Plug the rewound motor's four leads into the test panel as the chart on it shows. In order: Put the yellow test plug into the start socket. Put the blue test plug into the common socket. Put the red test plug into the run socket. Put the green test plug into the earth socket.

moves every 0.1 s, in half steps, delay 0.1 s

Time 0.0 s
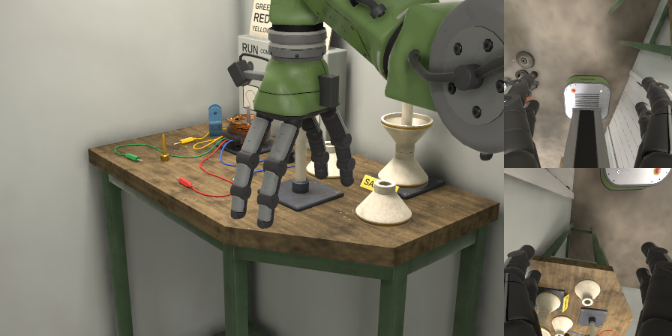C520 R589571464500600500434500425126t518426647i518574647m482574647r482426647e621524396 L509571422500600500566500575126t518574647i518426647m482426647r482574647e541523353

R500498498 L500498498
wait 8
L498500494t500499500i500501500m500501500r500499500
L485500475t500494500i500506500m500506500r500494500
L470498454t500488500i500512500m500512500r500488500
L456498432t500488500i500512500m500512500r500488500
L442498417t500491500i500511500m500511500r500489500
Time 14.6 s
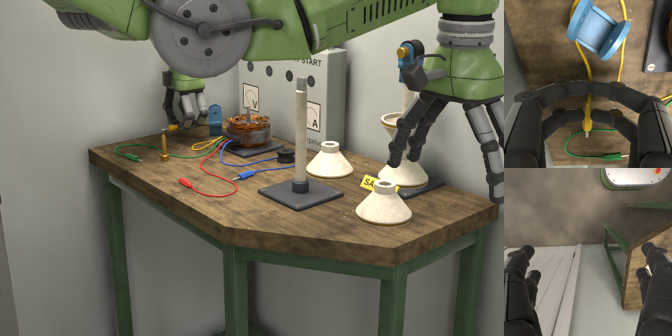C520 R557571436500600500441500581126t518426647i518574647m482574647r482426647e483524418 L461608607500600500555500417000t518507631i518495631m482489630r482511629e431531537

L494484496502498496500i500528475m500526480r500474480
L492468496504496494500t500480484m500527479
L498458502507492490500i500529474r500473479
L507452514509488486500t500480483i500529473m500528478r500472478
L521456525509486486500i500530472m500529477
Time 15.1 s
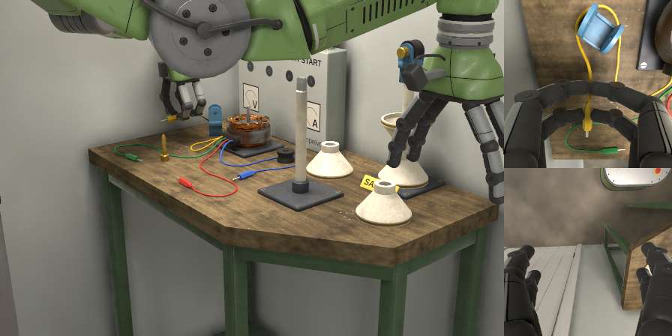C520 R557571435500600500441500581126t518426647i518574647m482574647r482426647e483524418 L461599608507600505560500420000t518507631i518495631m482489630r482511629e428532533

L530464534509486488500t500479483r500471477
L536472534506488492500t500479482i500531471m500530476r500471476
L538478530506488494500m500530475
L531484522504488496500
L521488511502490496500t501478482
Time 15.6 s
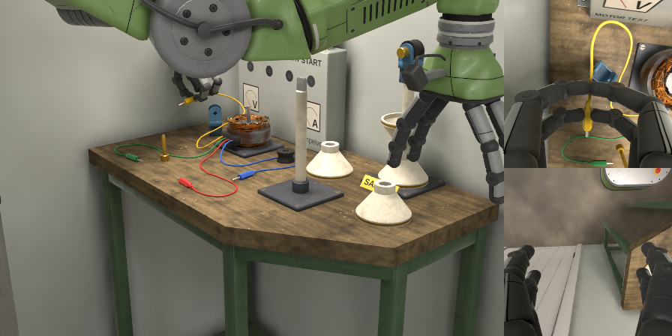C520 R557571436500600500441500581126t518426647i518574647m482574647r482426647e483524418 L471593617513598512569500428000t518507631i518495631m482489630r482511630e432528538

L510492505502494498500
L502496500
Li500531470r500470475
hold
hold
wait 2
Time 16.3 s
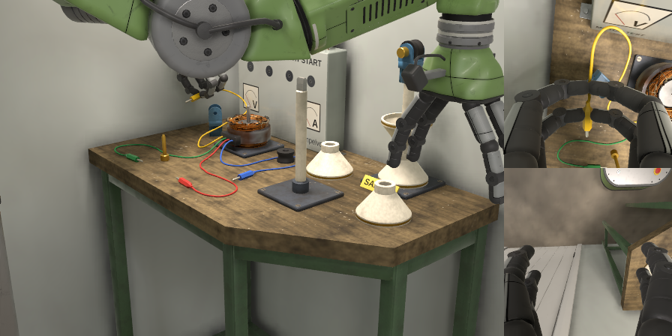C520 R557571436500600500441500581126t518426647i518574647m482574647r482426647e483524418 L472592618513598513571500430000t519506631i518495631m482489630r482511630e433528539

L500498496
hold
hold
hold
L515488483
L532476464498496500500
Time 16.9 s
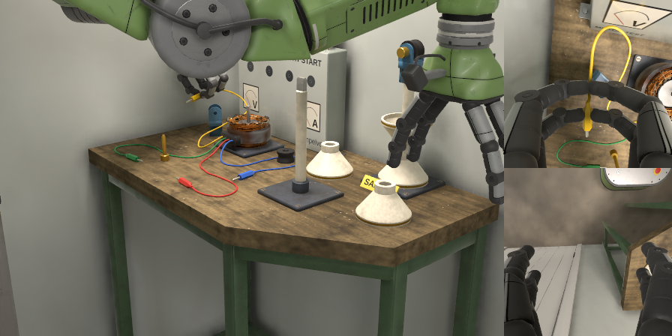C520 R557571436500600500441500581126t518426647i518574647m482574647r482426647e483524418 L474591617513598513571500430000t519506631i518495631m482489630r482511630e433528538

L543462448498482502500
L547454438496468504500
L539454440494450504500
L525460449494434502500
L514468457496428502500
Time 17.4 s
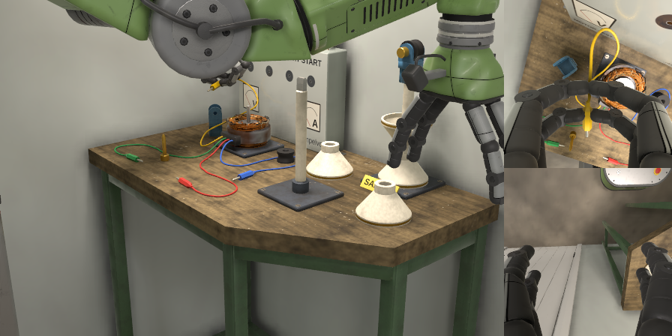C520 R557571435500600500441500581126t518426647i518574647m482574647r482426647e483524418 L484580602506599513592500461000t519506631i518495631m482489630r482511630e437528530

L508476462496428502500
L506482466496426500500
L504488468496426500500
L504492468496426500500
L506492468496426500500
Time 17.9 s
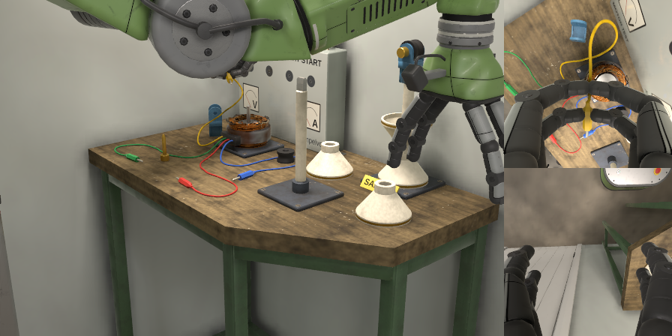C520 R557571435500600500441500581126t518426647i518574647m482574647r482426647e483524418 L486576593497599511596500529000t519506631i518495631m482489630r482511630e439529527

L508494466496426498500
L510496466496428496500
L512498467496428496500
L514498469496426496500
L518498469496426496500
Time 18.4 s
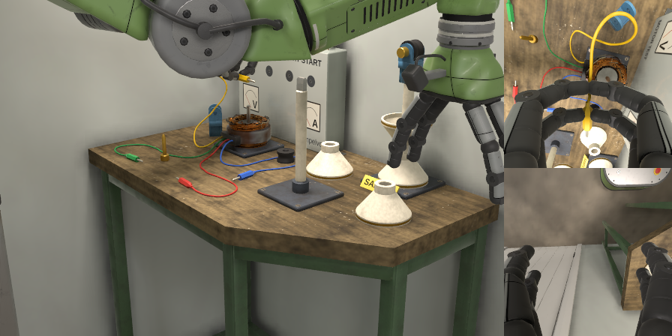C520 R557571435500600500441500581126t518426647i518574647m482574647r482426647e483524418 L489575584494600505555499584000t519506631i518495631m482489630r482511630e441530525

L520500467496428496500
L526502467498428496500
L532504468498428494500
L538504470498426494500
L544504472500426496500
